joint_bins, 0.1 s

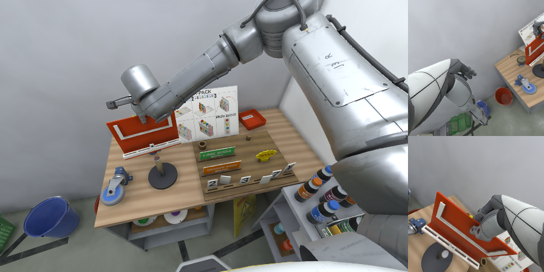R joints 104 28 -105 106 53 -55 103, 637 114 1180, 1 3 -100, 96 28 2, 0, tips 17 41 134, 25 56 136, 5 55 135, -11 53 131. L joints -4 83 51 126 92 -100 30, 419 530 1414, 0 0 -100, -100 0 0, 104, tips 9 10 133, 25 -112 135, 7 -113 135, -11 -113 131. Torso joints 911. Base. Head -12 48. Camera 133 -13 1608, 65 -14 -75, -21 -98 0

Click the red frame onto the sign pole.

128 129 128 131 126 126 130 0 128 128 128 128 128 128 128 128 128 128 128 128 128 128 128 128 128 128 128 255 128 128 128 128 128 128 128 128 128 128 128 128 128 128 128 128 128 128
